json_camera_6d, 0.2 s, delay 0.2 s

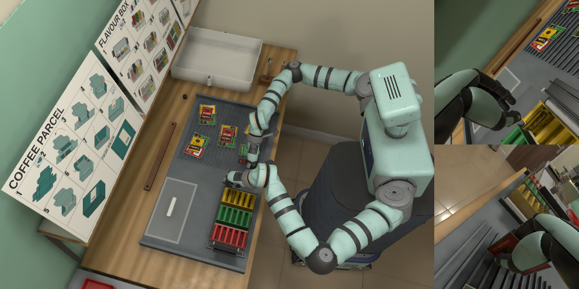R 143 82 1489, -3 52 86, -26 82 -51, 0, tips 12 31 104, 18 42 105, 3 44 105. L 63 147 1305, -2 50 87, 94 31 -16, 10, tips 12 -28 104, 17 -51 105, 3 -51 105. Base. Camera 1343, 2 -52 -85
{"right": {"position": [0.143, 0.082, 1.489], "rotation": [0.965, 0.239, -0.107, -0.260, 0.822, -0.507], "gripper": 0.000, "thumb": [0.012, 0.031, 0.104], "index": [0.018, 0.042, 0.105], "middle": [0.003, 0.044, 0.105]}, "left": {"position": [0.063, 0.147, 1.305], "rotation": [0.345, -0.812, 0.471, 0.938, 0.307, -0.158], "gripper": 0.010, "thumb": [0.012, -0.028, 0.104], "index": [0.017, -0.051, 0.105], "middle": [0.003, -0.051, 0.105]}, "base": [0.000, 0.000, 0.000]}

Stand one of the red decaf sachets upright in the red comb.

{"right": {"position": [0.131, 0.055, 1.424], "rotation": [0.900, 0.398, 0.177, -0.324, 0.883, -0.339], "gripper": 0.000, "thumb": [0.015, 0.045, 0.099], "index": [0.016, 0.031, 0.100], "middle": [0.003, 0.041, 0.103]}, "left": {"position": [0.060, 0.104, 1.272], "rotation": [0.067, -0.907, 0.415, 0.984, -0.008, -0.177], "gripper": 0.022, "thumb": [0.012, -0.022, 0.104], "index": [0.017, -0.056, 0.105], "middle": [0.003, -0.057, 0.105]}, "base": [0.000, 0.000, 0.000]}
